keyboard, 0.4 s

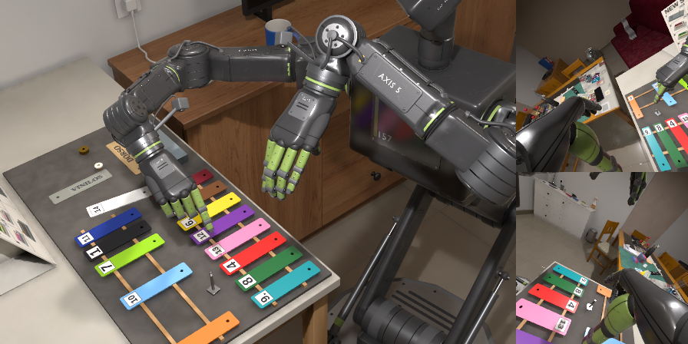R -177 941 977, 22 97 -3, 54 -15 -83, 72, tips 15 -12 123, 15 105 124, 6 44 74, -10 40 66, -21 39 60. L 13 757 882, 0 100 0, 67 0 74, 96, tips 15 12 123, 21 -106 124, 4 -106 125, -13 -107 122, -28 -104 102. Base. Camera 1945, -4 65 76, 100 6 0

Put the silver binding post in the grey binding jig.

R> d12 f18 s37 q11 j8
